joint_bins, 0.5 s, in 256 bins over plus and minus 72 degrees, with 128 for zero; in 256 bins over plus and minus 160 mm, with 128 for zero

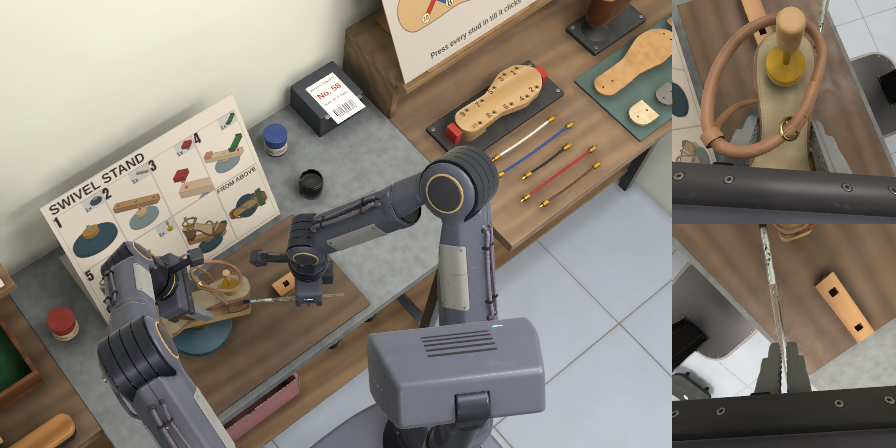R joints 2 36 15 113 -43 44 -9, 413 -147 945, -1 0 -100, 81 -58 0, 5. L joints -12 60 -5 74 16 58 66, 528 9 927, -21 -46 -86, -91 41 0, 51. Torso joints 589. Base. Camera -161 325 2590, 35 -32 -88, -62 -78 4

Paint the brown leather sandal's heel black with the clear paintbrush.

143 137 139 106 125 141 66 0 128 128 128 128 128 128 128 75 128 128 128 128
